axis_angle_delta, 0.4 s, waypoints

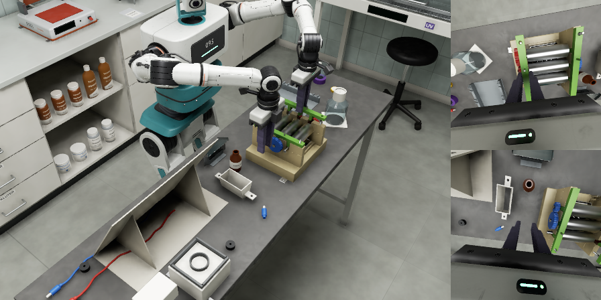R 521 -200 168, 0 0 -100, 5 100 0, 30. L 521 55 174, 0 0 -100, -5 -100 0, 17. Base. Camera 1046 -1166 1122, -43 61 -66, 82 58 0

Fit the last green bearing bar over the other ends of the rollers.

right position: 0.0 0.0 0.0
left position: 0.0 0.0 -0.9; rotation: 0.31 -0.94 0.17 0.1; gripper: 0.0
base: 0.0 0.0 0.0
